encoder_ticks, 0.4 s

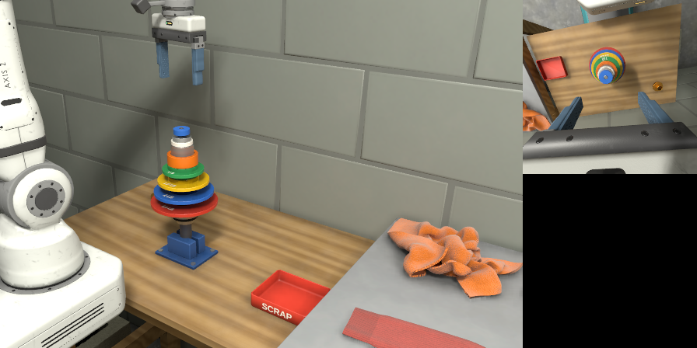R joints 9 -10 110 0 80 -3, 398 -51 421, 0 0 -100, 9 100 0, 90. Torso joints 402. Camera -396 -773 643, 77 50 -38, 55 -83 2
2146,1940,3297,2049,2956,2009,90,402

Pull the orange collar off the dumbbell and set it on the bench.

2165,1945,3424,2051,2823,2046,90,402
